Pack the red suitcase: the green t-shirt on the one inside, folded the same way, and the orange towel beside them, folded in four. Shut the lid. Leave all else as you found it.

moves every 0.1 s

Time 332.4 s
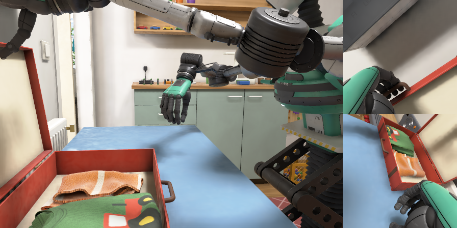C510 R506542465500600500447500415023t515528624i521565625m504565625r487566621l472568609e554509561 L416490376446584493583554512044t515482624i521423625m504424625r488423622l473421609e540490364

L511494502501500493500
L510495501501500492500
L509495501501500492500
L509495501501500493500
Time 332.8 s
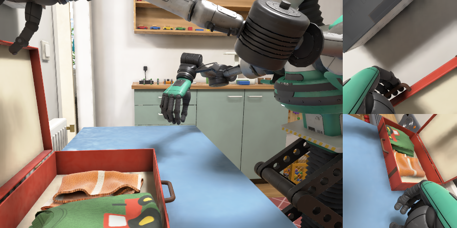C510 R506542465500600500447500415023t515528624i521565625m504565625r487566621l472568609e554509561 L420488376456589494589545512044t515483624i521424625m504424625r488423622l473421609e540487365

L509495502501500493500
L509495502501500493500
L509495502501500494500
L508497501501500495500
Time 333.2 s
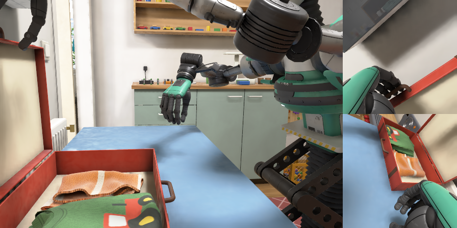C510 R506542465500600500447500415023t515528624i521565625m504565625r487566621l472568609e554509561 L423487377463593495592537513044t515483624i521424625m504424625r488423622l473421609e540484366

L507497501500500495500
L506498501500500496500e501492500
hold
L502499499
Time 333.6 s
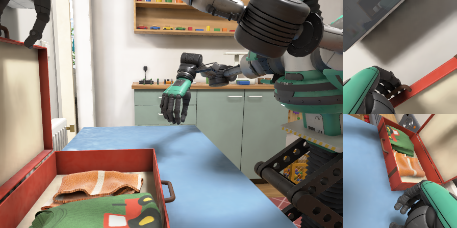C510 R506541465500600500447500415023t515528624i521565625m504565625r487566621l472568609e554508561 L425486377468594495594533513044t515483624i521424625m504424625r488423622l473421609e540481366

hold
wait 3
L500498500
hold
hold
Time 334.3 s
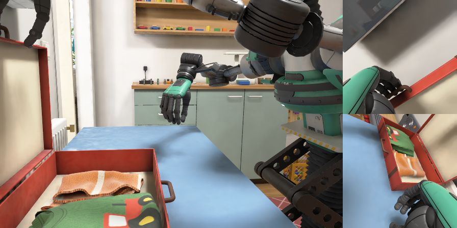C510 R506542465500600500447500415023t515528624i521565625m504565625r487566621l472568609e554508561 L425486377468594495594533513044t515483624i521424625m504424625r488423622l473421609e540481366

hold
L501499500500500499500t500497500i500502500m500503500r500503500l500501500
L501498500t500495500i500505500m500505500r500505500l500504500
L501497500t500495500m500505500r500506500
L501497500t500496500i500505500m500505500r500501500l500503500
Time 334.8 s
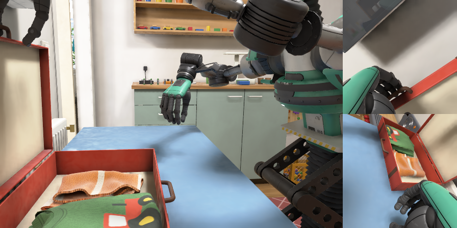C510 R506542465500600500447500415023t515528624i521565625m504565625r487566621l472568609e554508561 L425485377468595495594532513036t515479624i521428625m504428625r488427622l473424609e540480367

L501497500501500499500t500496500i500505500m500505500l500504500
L501497500t500496500i500505500m500505500
L501497500500500499500t500496500i500505500m500505500l500504500
L501497500t500496500i500505500m500505500l500504500
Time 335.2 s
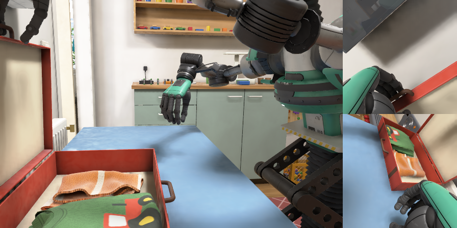C510 R506542465500600500447500415023t515528624i521565625m504565625r487566621l472568609e554508561 L426485377470595496594531513025t515474625i521434625m504434625r488426622l473428609e540479368

L501497500500500499500t500495500i500505500m500505500l500505500
L501497500t500495500i500505500m500505500l500505500
L501496501500500499500t500496500i500505500m500505500l500505500
Lt500496500i500506500m500505500l500505500
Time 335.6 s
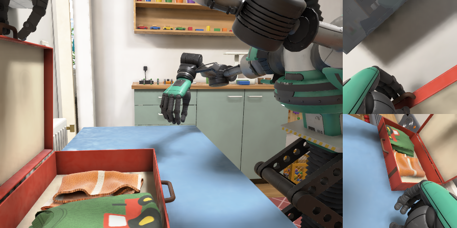C510 R506542465500600500447500415023t515528624i521565625m504565625r487566621l472568609e554508561 L426484377471596496595530513014t515469625i521440626m504440626r488426622l473434610e540478369

L501498500t500496500i500506500m500506500l500506500
Lt500495500i500506500m500506500l500506500
Lt500495500i500506500m500506500l500506500
Lt500495500l500506500
